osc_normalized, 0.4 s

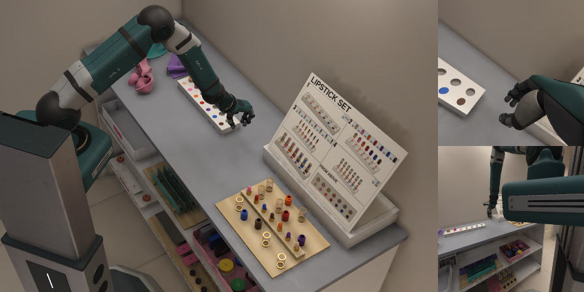R 547 -342 98, 5 5 -100, 74 -67 1, 25, tips 15 27 124, 24 67 125, 6 67 125. Base. Camera -798 -753 1401, 66 24 -71, 35 -94 1

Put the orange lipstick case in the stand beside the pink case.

[-0.381, -0.441, -0.013, 0.061, -0.063, -0.380, 0.48, 0.000, 0.000, 0.000, 0.000, 0.000, 0.000, 0.000, 0.000, 0.000, 0.000, 0.000, 0.000]
